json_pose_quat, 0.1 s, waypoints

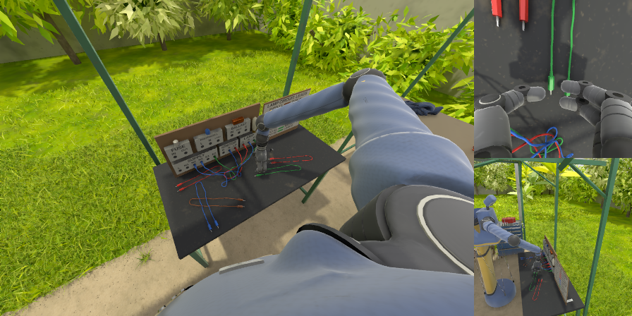R 683 -441 39, -10 3 -99, -97 23 11, 24, tips 0 -24 158, 15 22 160, -15 23 160. Base. Head -23 49. Camera 129 -39 915, 60 -26 -76, -40 -92 0
{"arm": {"position": [0.683, -0.441, 0.039], "rotation": [0.031, 0.618, -0.784, -0.042], "gripper": 0.024, "thumb": [0.000, -0.024, 0.158], "index": [0.015, 0.022, 0.160], "middle": [-0.015, 0.023, 0.160]}, "base": [0.000, 0.000, 0.000], "head": [-0.407, 0.851]}

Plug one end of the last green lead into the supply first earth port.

{"arm": {"position": [0.680, -0.451, 0.021], "rotation": [0.028, 0.612, -0.789, -0.041], "gripper": 0.025}, "head": [-0.396, 0.851]}
